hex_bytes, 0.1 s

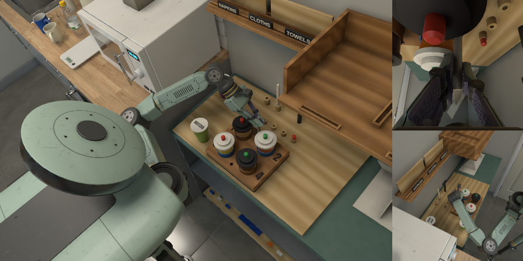R 34 967 717, 54 73 -42, 61 0 79, 10. Base. Camera 1128, -17 79 58, 98 21 0

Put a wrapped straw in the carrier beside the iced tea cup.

800800800800800800BF5800800800
